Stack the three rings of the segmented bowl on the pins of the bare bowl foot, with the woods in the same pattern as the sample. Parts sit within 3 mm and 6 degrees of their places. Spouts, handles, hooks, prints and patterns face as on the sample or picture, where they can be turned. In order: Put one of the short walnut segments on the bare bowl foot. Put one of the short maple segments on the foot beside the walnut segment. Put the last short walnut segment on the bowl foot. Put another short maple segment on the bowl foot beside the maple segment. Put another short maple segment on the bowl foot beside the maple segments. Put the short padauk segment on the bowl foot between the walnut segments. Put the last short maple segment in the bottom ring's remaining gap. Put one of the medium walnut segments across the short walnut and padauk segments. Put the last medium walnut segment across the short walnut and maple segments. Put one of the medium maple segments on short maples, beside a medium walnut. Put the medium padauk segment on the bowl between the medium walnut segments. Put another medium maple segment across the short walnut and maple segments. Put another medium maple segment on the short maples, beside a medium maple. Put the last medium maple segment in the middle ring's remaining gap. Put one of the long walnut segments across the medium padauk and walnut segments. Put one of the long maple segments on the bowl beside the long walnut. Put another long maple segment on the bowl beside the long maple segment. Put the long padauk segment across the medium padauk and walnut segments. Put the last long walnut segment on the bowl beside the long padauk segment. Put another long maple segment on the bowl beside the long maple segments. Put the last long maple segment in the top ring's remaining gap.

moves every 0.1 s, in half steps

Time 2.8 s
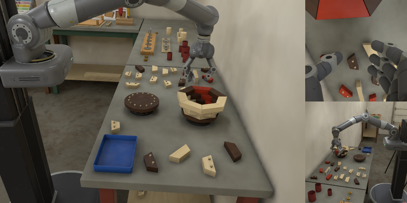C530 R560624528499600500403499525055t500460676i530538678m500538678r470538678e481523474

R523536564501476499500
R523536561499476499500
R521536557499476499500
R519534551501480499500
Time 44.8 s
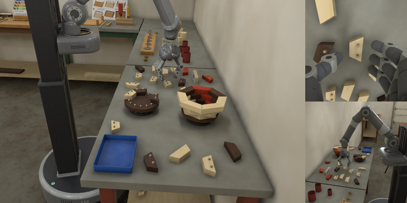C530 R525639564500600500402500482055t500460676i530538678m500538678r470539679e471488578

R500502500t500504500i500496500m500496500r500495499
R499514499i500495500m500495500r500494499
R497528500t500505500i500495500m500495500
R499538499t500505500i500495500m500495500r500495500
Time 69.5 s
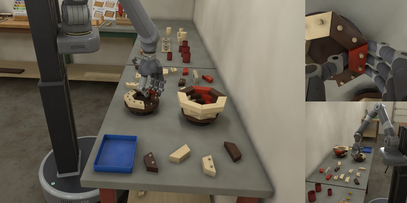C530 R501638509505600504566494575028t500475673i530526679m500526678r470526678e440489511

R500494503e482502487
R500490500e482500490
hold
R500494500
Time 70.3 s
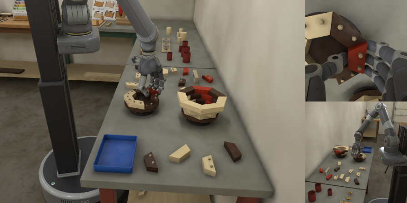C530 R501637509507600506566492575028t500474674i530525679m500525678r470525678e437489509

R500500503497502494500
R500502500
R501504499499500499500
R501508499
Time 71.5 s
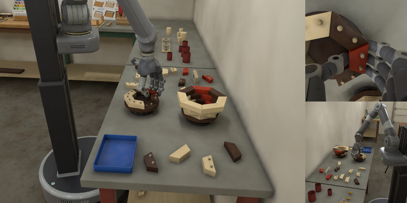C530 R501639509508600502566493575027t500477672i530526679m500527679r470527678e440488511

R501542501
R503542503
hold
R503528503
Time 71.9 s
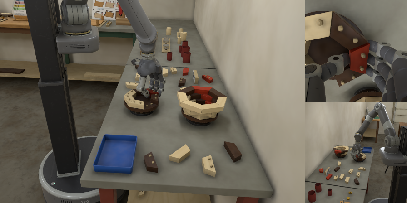C530 R500639509507600501566494575027t500477671i530527679m500528679r470528679e441488511

R503516503
R503516503
hold
R503516503
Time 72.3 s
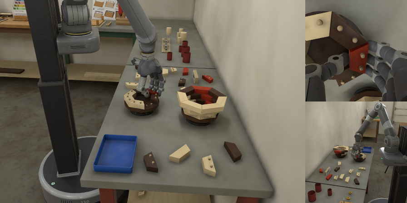C530 R501639509508600502566493575027t500476672i530526679m500527679r470527679e440488511

hold
R500516503
R497516500512500489500
R496516498519500485500
R496522498514500489500
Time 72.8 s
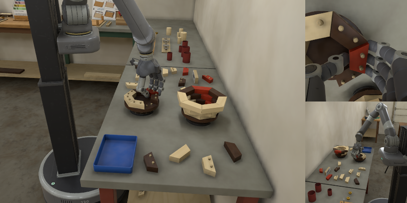C530 R500638509512599508565486575027t500476672i530526679m500527679r470527679e434490506

R499530501507500493500
R500534503
R500540503
R501544504
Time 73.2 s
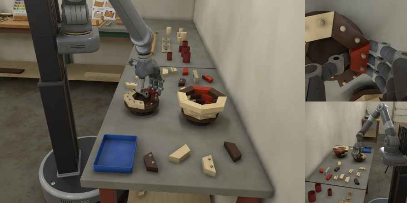C530 R500638508514599509565484575027t500478671i530528679m500528679r470529679e433490505

R501546504t500520494m500481494
R501546504
hold
R501534504
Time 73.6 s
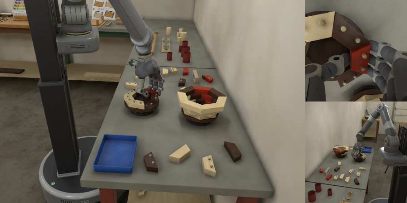C530 R500638508514599508565485575027t500479671i530528679m500529679r470529679e433491505

R501522504
R501520504
R501520504
hold
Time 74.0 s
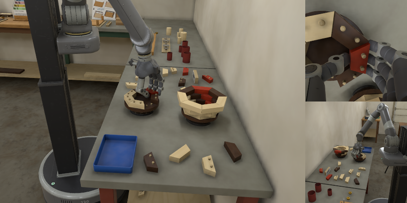C530 R500638508514599509565484574027t500478671i530528679m500528679r470529679e432490505

hold
R501514504
R501506504
R500500503
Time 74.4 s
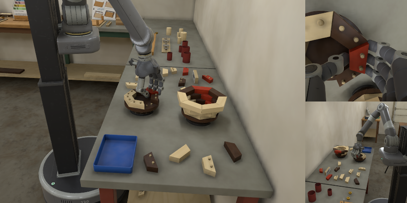C530 R500638509514598510565483574027t500476673i530526679m500527679r470527679e432490505

R499496501
R499496501t500524491i500482494m500484495r500485495
hold
hold
Rt500526490i500484495m500486496r500487496
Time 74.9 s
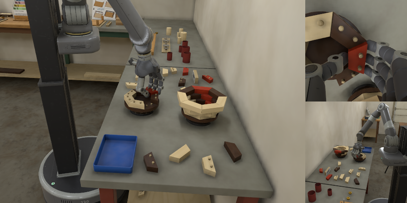C530 R500637509515598511565482574028t500475674i530525679m500526678r470526678e430490505

R500502500499500501500
R501500501493502507500
R504500504486504511500
R504500504487502510500
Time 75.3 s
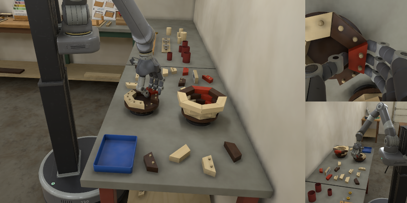C530 R500637509511599505566489574028t500475674i530525679m500526679r470526678e436488509

R501502501
R499508496
R499512499
R501514501
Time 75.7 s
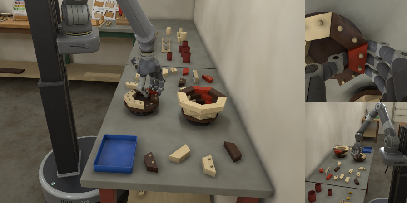C530 R500638509509600503567492574028t500475674i530525679m500526679r470526678e439488511

R501520501t500524491i500482494m500483495r500484495
R501524501
R501530501
R501534501
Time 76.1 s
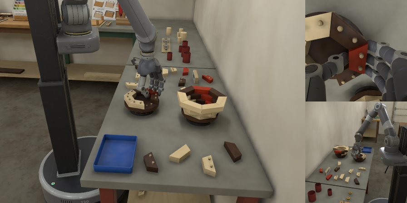C530 R500638509508600501567494574027t500476674i530526679m500526679r470527678e440488512

R501540501
R501542501
R501546501
hold
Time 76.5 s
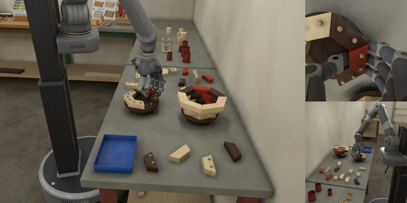C530 R500638509507600500567495574027t500476673i530526679m500527679r470527678e442488513

R504502499500500500500
hold
hold
R502504496
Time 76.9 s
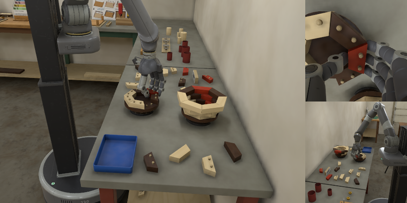C530 R501638509506600499566497575027t500475674i530525679m500526679r470526678e442487514

hold
hold
R501502499
R500500500
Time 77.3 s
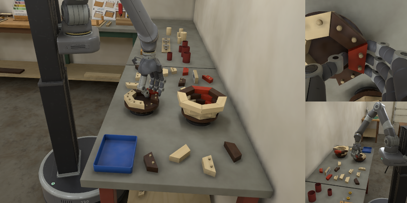C530 R501638509506600500566496575028t500475674i530525679m500526679r470526678e442487514

Rt500514495i500490497m500491497r500491497
R500502500501500499500t500502500i500499500m500499500r500499500
R500500500t500499500i500501500m500501500r500501500
R500500500501500501500t500498500i500503500m500503500r500503500
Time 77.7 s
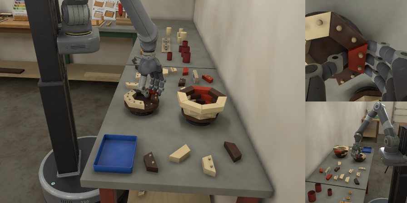C530 R501638509506600500566496575030t500473675i530527679m500527679r470527679e441487514

R500498500500500503500t500497500i500503500m500503500r500504500
R500494503501500504500t500495500i500506499m500506499r500504499
R501492504501500507500t500494500i500504499m500504499
R500494503m500502499
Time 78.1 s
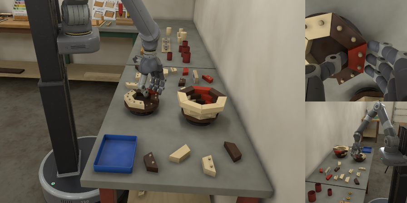C530 R501637509503600501567498575040t500469675i530531679m500532678r470531678e442487514

R500496503500498503500t500498501
hold
Rt500500501
hold
hold
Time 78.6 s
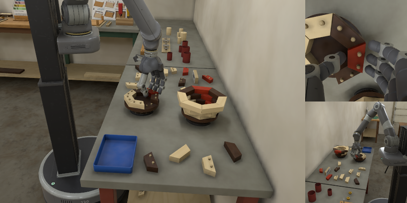C530 R501636510501600501566499575042t500466676i530532678m500532678r470532678e442487514

Rt500505500i500495500m500495500r500496500
hold
Rt500505500i500495500r500496500
Rt500505500i500494500m500495500r500496500
Rt500501500i500495500m500495500r500496500
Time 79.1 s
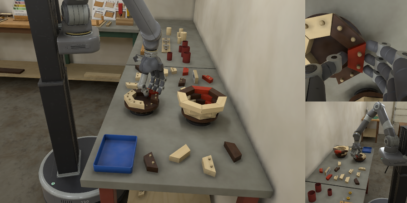C530 R501636510501600501566499575032t500471676i530527678m500527678r470528678e442487514

Rt500499500i500499500m500495500r500496500
Rt500501500i500499500m500499500r500501501
Rt500512496i500495498m500496498r500497499
Rt500522492i500489496m500491497r500492497
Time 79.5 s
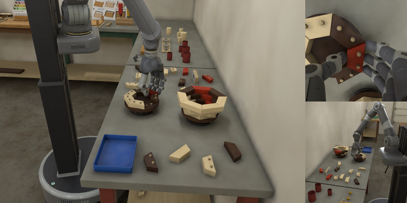C530 R501636510501600501566499575031t500471676i530525678m500525678r470526678e442487514

Rt500529488i500484495m500486495r500486495
hold
Rm500485495
Ri500485495
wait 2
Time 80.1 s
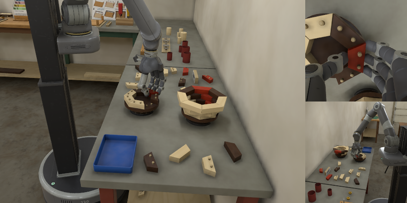C530 R501636510501600501566499575028t500474675i530524678m500525678r470525678e442487514

R500508500504502496500
R499518499509502492500
R499520499507502493500
R499520499
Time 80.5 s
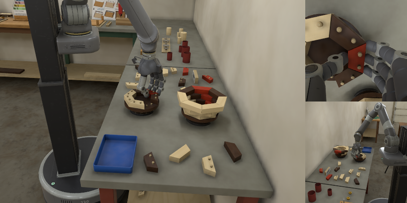C530 R500638509505600505567493574028t500474675i530525678m500525678r470526677e440489511

hold
hold
hold
hold
R501512501
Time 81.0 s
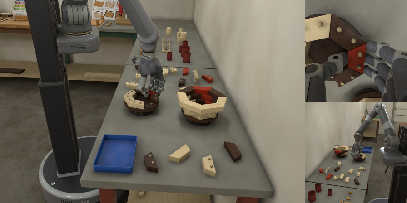C530 R500638510505600504567494574027t500474675i530525678m500525678r470526677e440489511

R501506501
hold
hold
R501504501t500513496i500492498m500493498r500493498
R501502501t500500501i500499500m500499500r500499500
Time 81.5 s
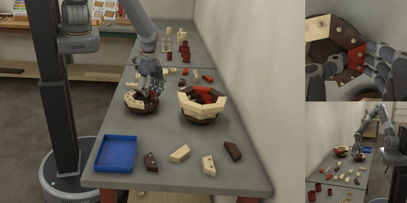C530 R500638510505600505567493574028t500474675i530525678m500525678r470526678e439489511

Rt500499500i500502500m500501500r500502500
R500500500t500498500i500503500m500503500r500503500
R500492503501502499500t500497500i500504500m500504500r500504500
R503480509501506499500t500492500i500509500m500509500r500508500
R508466528500516500500t500482500i500515500m500515500r500514500
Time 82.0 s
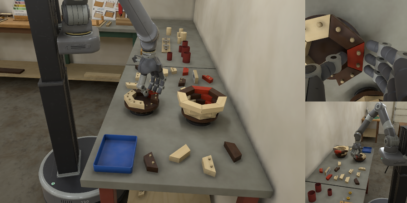C530 R501636510506600505569492572038t500468676i530530678m500530678r470531678e438487512

R516458548499528501500t500481500
R521468568499540501500
R524482583500550500500t500496500
R528494590501556501500t500501500
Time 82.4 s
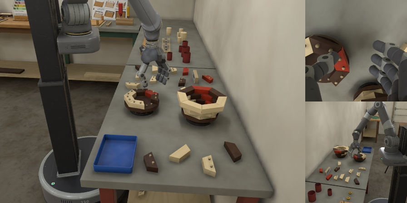C530 R505629525507600503587493549067t500452676i530542678m500542678r470542678e442480525

R529502591501556501500t500503500
R529506591500556500500
R528508590500556500500e545498562
R528508590501556501500
